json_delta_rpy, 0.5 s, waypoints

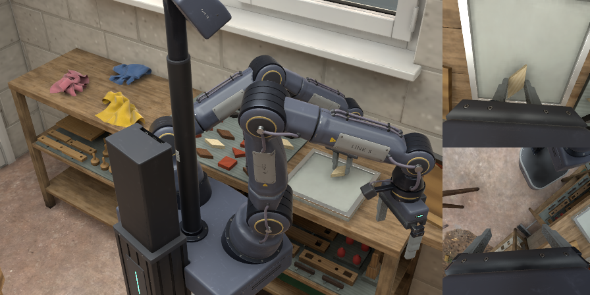R 180 -473 301, -1 0 -100, 44 90 0, 110. L 557 -76 49, -1 0 -100, -21 98 0, 34. Base. Camera -657 -836 1174, 53 60 -60, 73 -68 -3

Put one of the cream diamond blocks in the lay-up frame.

{"right": {"position": {"x": -0.1, "y": 0.1, "z": 0.0}}, "left": {"position": {"x": -3.4, "y": -1.9, "z": -12.0}, "grip": 0.25}, "base": {"forward": 0.0, "left": -0.1, "turn_left": 0.0}}
